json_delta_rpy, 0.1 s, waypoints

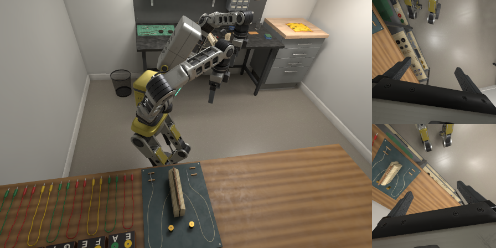R 329 -89 1247, 0 0 -100, 0 100 0, 110. L 347 206 1276, 0 0 -100, 0 100 0, 110. Base. Camera 447 -841 1808, -21 66 -72, 93 37 7

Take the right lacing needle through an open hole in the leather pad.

{"right": {"position": {"x": 0.4, "y": 0.6, "z": 0.1}}, "left": {"position": {"x": 0.0, "y": -1.0, "z": 0.2}}, "base": {"forward": 4.6, "left": 0.1, "turn_left": -5.8}}
